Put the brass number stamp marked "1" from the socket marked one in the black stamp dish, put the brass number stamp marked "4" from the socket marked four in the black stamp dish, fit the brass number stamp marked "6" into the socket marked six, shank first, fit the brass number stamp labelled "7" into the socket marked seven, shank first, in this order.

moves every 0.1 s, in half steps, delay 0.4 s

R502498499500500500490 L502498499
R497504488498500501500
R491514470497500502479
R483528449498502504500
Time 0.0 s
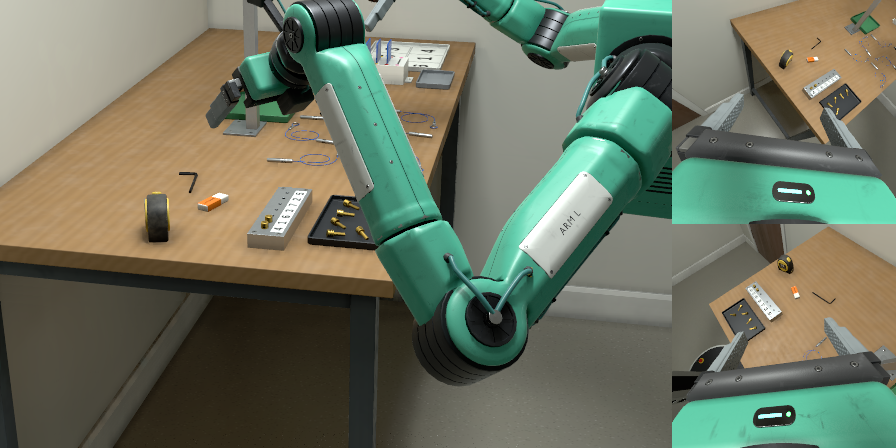C523 R504616744449563442424499565110e609632788 L476610594459563565582495557110e538643509

R476538430496502505480
R472546419492502507500
R472548414492504507480
R471550413492504507500
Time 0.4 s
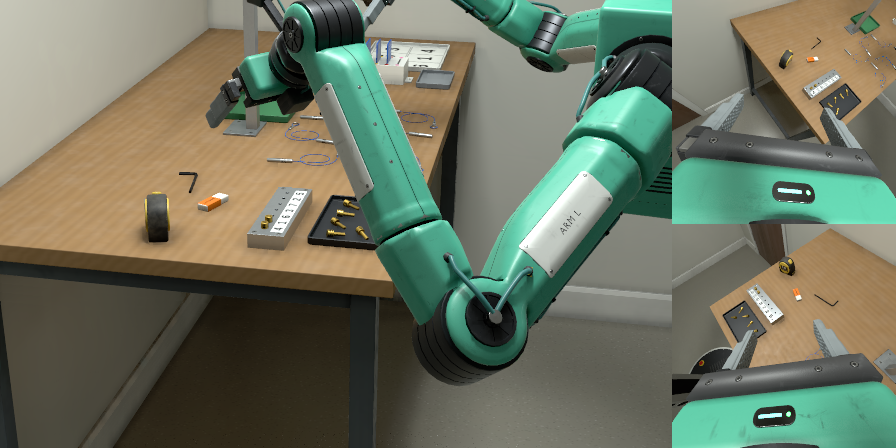C523 R503618740449562441424500565081e608633787 L475610593459564565582495557110e538643509

R470550411492502507487
R471550413492502507500
R470552415492502507500
R470554415494502506500
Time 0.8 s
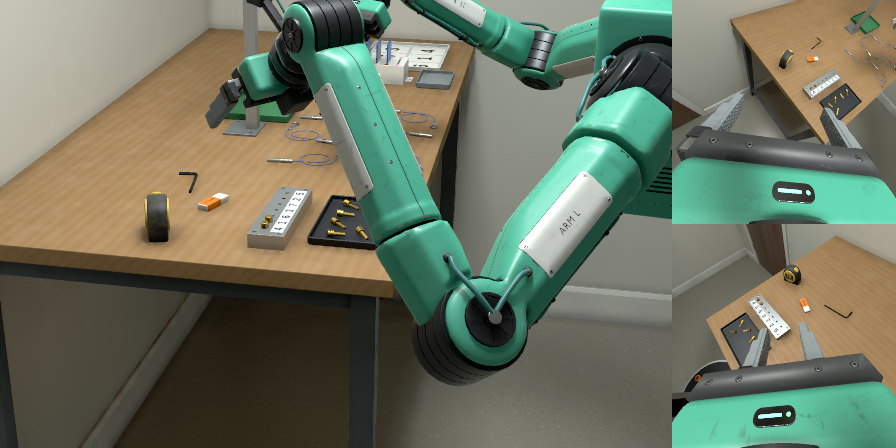C523 R495630720444556439426499567041e603643781 L475610593459564565582495557110e538643509

R471552417494504506500
R473554416492504507500
R472556419492502507500
R472556419494502506500
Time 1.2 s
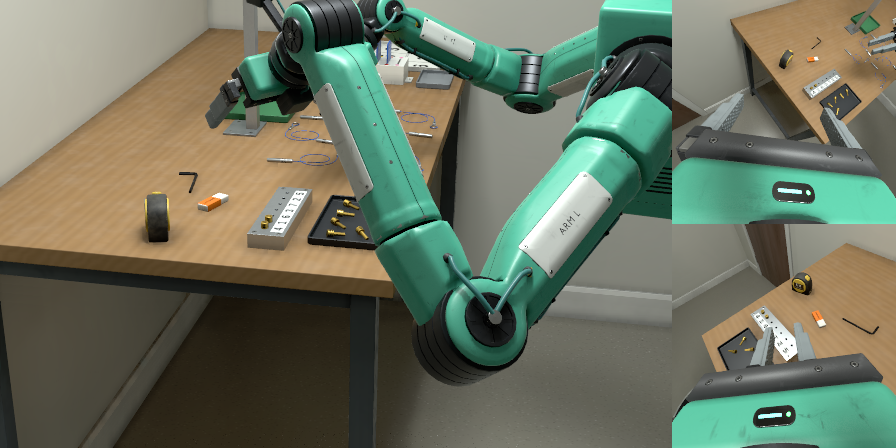C523 R489641703441551437426499568028e598651774 L475610593459564565582495557110e538643509

R472556419494504506500
R475556424494504506500
R476554430494502506500 L504498502
R483548449496502505500
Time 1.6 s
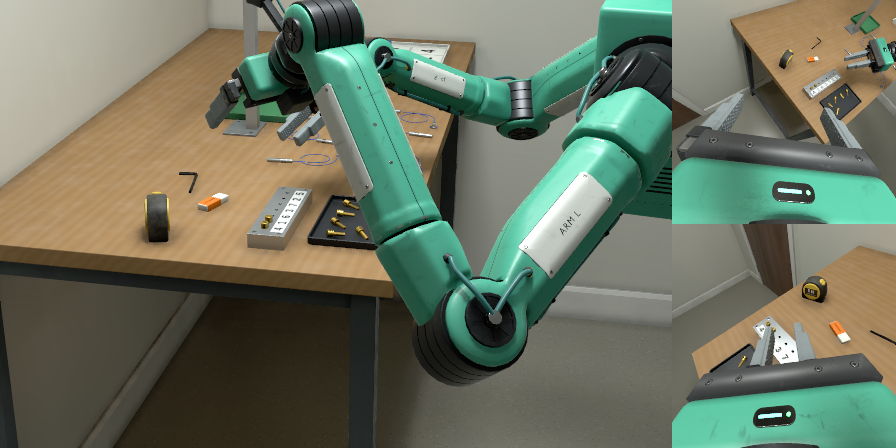C523 R481654682438544436428500569028e591663761 L475610593459564565582495557110e538643509

R493540474498502504500
R498526489
hold
R503500501
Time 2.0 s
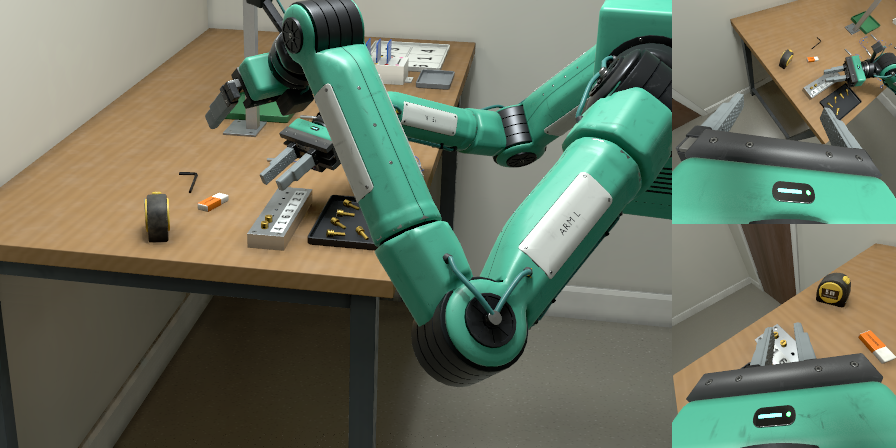C523 R476666668435540435429500571028e588671749 L475610593459564565582494557110e538643509

hold
hold
hold
hold
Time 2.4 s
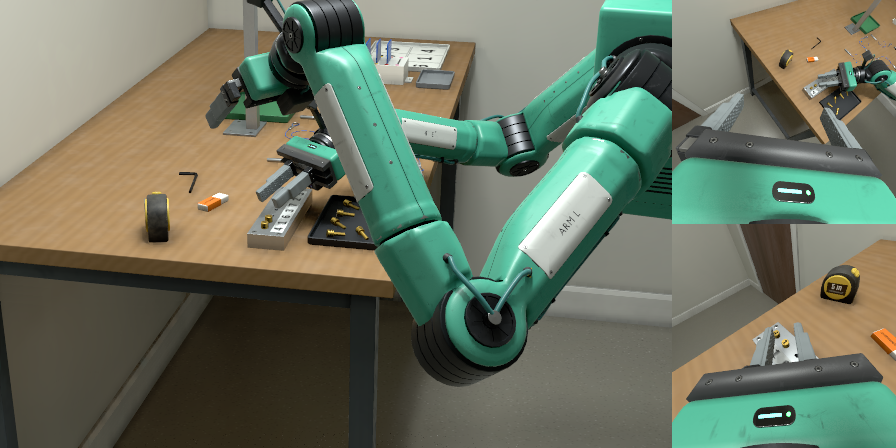C523 R475670666434539435430499571028e588673747 L475610593459563565582494557110e538643509

R505496504
hold
R504496502
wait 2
R500508496498500501500
R498518492
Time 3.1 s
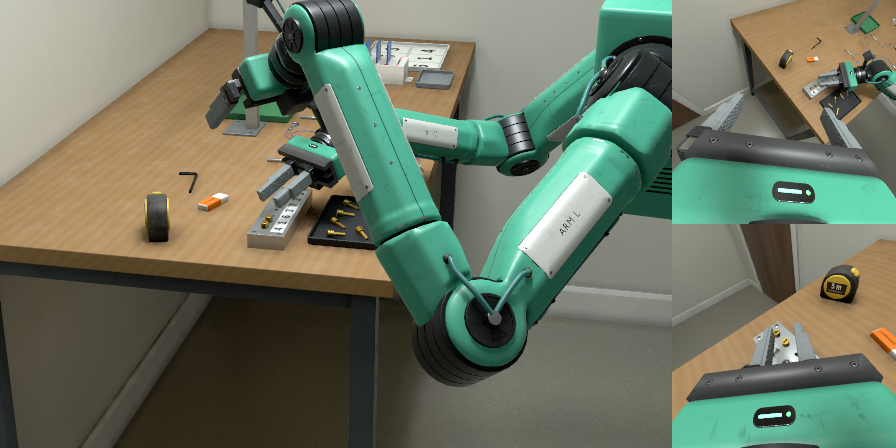C523 R476670666434539435430499571028e589673748 L475610593459563565582494557110e538643509

R499520494498498501500
R501516497
R500516500
R502514499
R503506501
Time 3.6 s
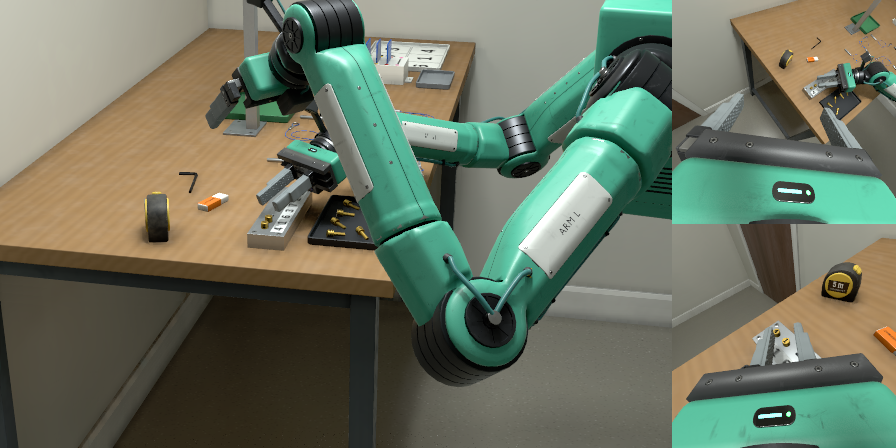C523 R475672665434538435430500571028e589674747 L475610593459563565582494557110e538643509

hold
hold
R503498501500500500472
hold
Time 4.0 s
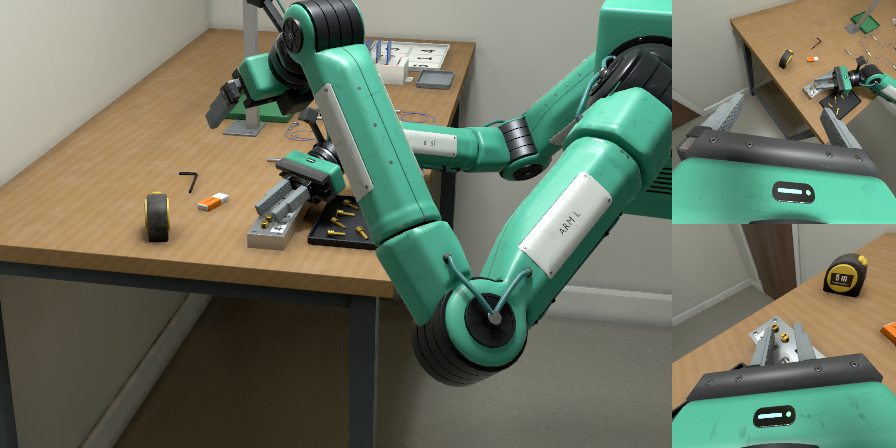C523 R475676665435538434429500570028e590675746 L475610593459563565582494557110e538643509

hold
R501498502
hold
hold
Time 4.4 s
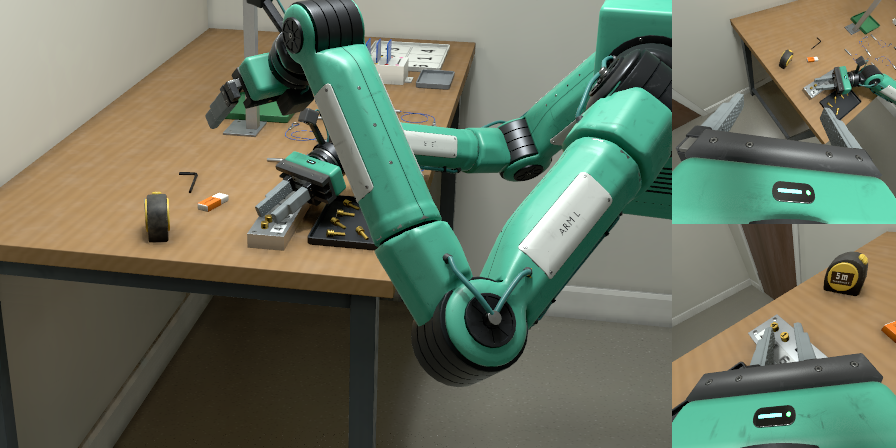C523 R475676665435538434429500570013e590675746 L475610593459563565582494557110e538643509

R503480501
R503460501
R503452501
R505456501503496501500
R513468502510492501500
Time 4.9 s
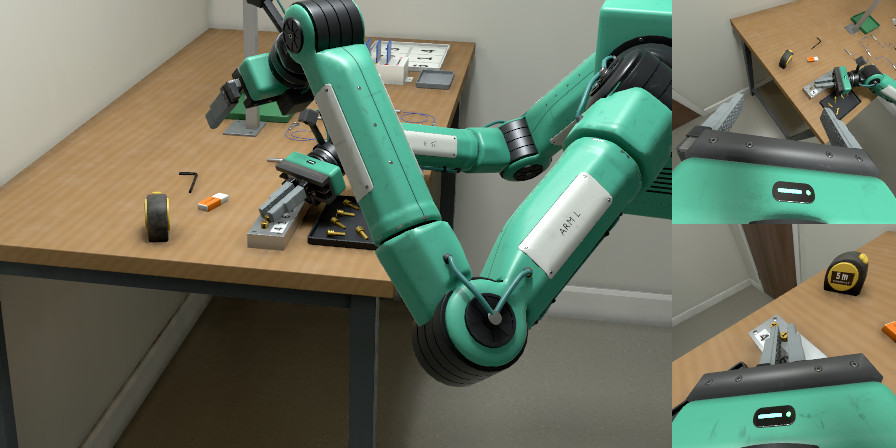C523 R475676665435538434429500570011e590675746 L475610593459563565582494557110e538643509

R519478500517486501500
R527492502524478502500
R533500504532472502500e481464523
R537504503533470501500
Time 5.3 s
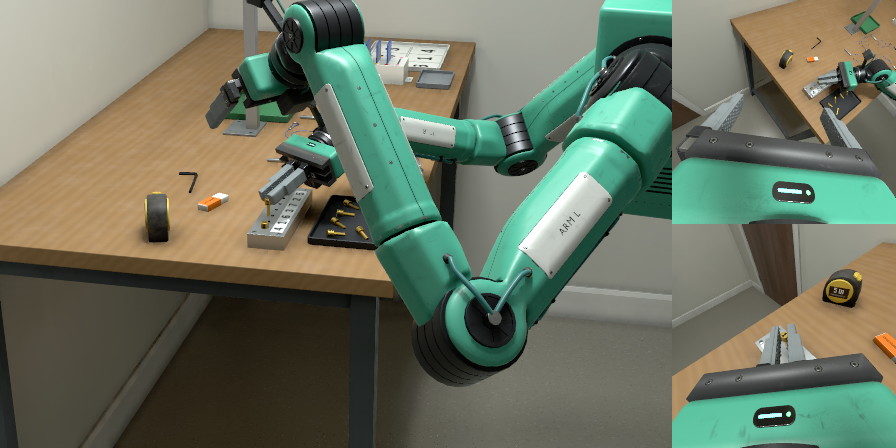C523 R475668665435538434428499570011e587672747 L475610593459563565582494557110e538643509

R537504503536470502500
R536504506536470502500
R536504506535470500500
R535504507535470500500
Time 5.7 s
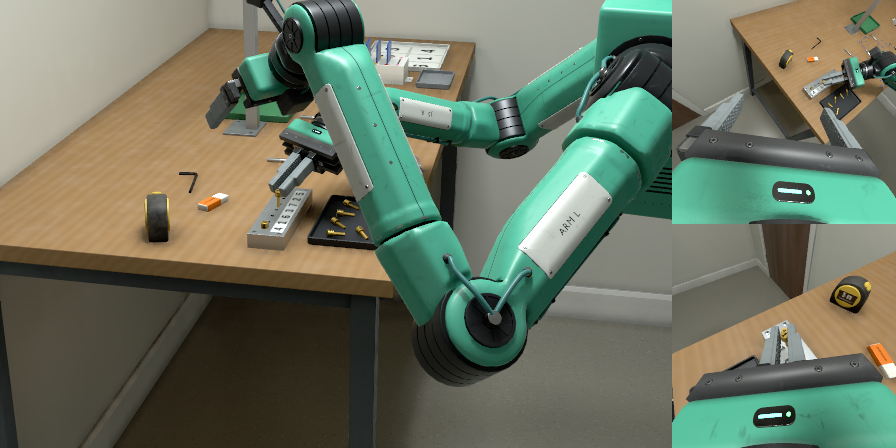C523 R481666665447552433417485554011e583663753 L475610593459564565582494557110e538643509

R535504507536470502500
R536506509536470502500
R536506509536470502500
R536506509536470502500
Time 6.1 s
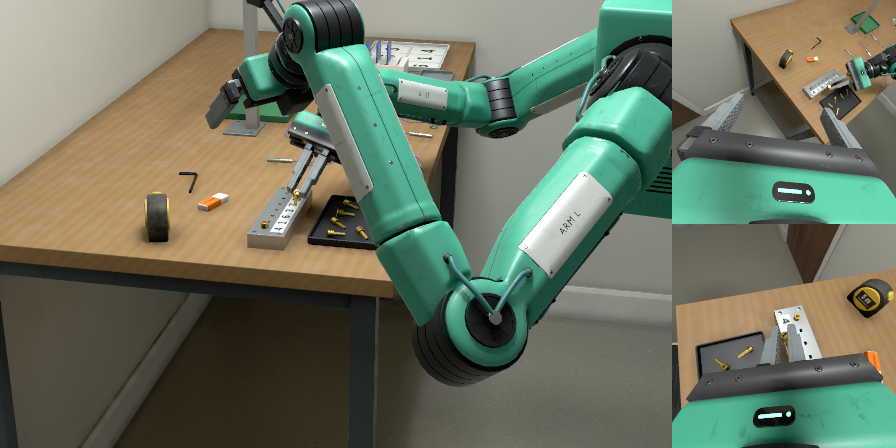C523 R488667666459567438409474532011e579656757 L475610593459563565582494557110e538643509

R536506509536470502500
R534508510536470502500
R534508510536470502500
R534508510538470501500
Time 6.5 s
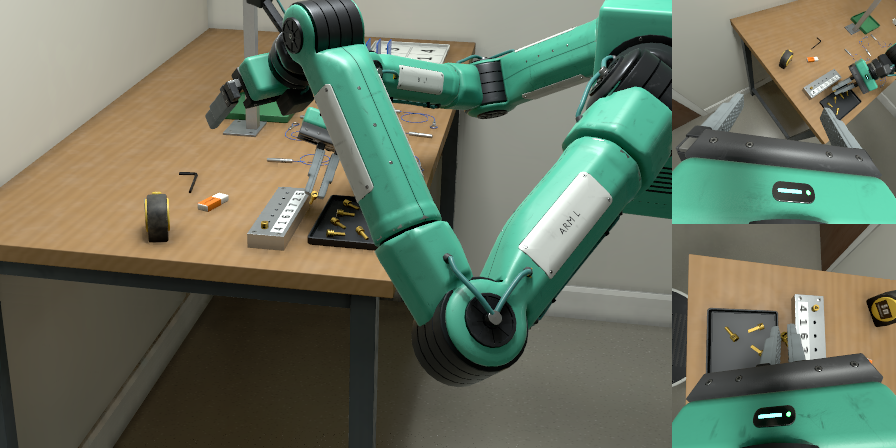C523 R495669668471582450405468502011e574648759 L475610593459563565582494557110e538643509

R532506511535470500500
R532508511535470500500
R532508511536470502500
R532508511536470502500
